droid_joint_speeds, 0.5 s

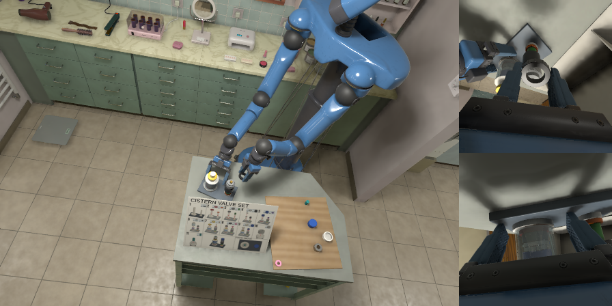R joints -27 33 51 12 -38 -17, 686 127 884, 57 44 -69, -61 79 0, 94. L joints 2 25 103 0 -112 -16, 599 236 1036, 28 2 -96, 23 97 8, 43. Torso joints 732. Base. Camera 1170 714 2287, -38 -41 -83, -86 49 15

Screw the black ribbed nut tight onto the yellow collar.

[0.00, 0.00, 0.00, 0.00, 0.00, 0.00, 0.00, -0.23, 0.67, -1.10, -0.01, 0.16, 0.54, 0.60, 0.000, 0.000, 0.000, 0.000]
